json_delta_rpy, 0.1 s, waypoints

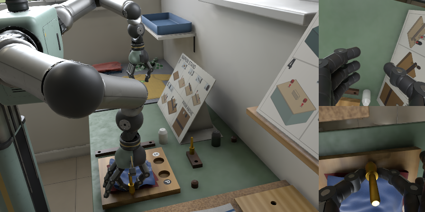R 344 -274 57, -8 0 -100, -99 -11 8, 12, tips 0 -16 144, 23 78 145, 0 14 146, -23 78 145. L 424 297 192, 0 -1 -100, 97 24 0, 36, tips 0 28 145, 23 -26 147, 0 -26 146, -23 -26 147. Base. Camera 377 -990 662, 9 90 -43, 99 -12 -6

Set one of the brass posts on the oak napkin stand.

{"right": {"position": {"x": -0.4, "y": 0.7, "z": 0.3}, "rotation": {"roll": -0.5, "pitch": -0.8, "yaw": 0.1}, "grip": 0.00, "thumb": {"thumb_x": 0.0, "thumb_y": 19.3, "thumb_z": -8.7}, "index": {"index_x": 0.0, "index_y": 0.5, "index_z": 0.0}, "middle": {"middle_x": 0.0, "middle_y": -29.2, "middle_z": -15.1}, "ring": {"ring_x": 0.0, "ring_y": 0.8, "ring_z": -0.2}}, "left": {"position": {"x": -0.3, "y": -0.3, "z": 0.3}, "rotation": {"roll": 0.0, "pitch": -0.2, "yaw": 0.0}, "thumb": {"thumb_x": 0.0, "thumb_y": 0.7, "thumb_z": -0.3}, "index": {"index_x": 0.0, "index_y": 0.1, "index_z": 0.1}, "middle": {"middle_x": 0.0, "middle_y": 0.5, "middle_z": 0.4}, "ring": {"ring_x": 0.0, "ring_y": -0.6, "ring_z": -0.1}}, "base": {"forward": 0.7, "left": -0.5, "turn_left": 0.0}}
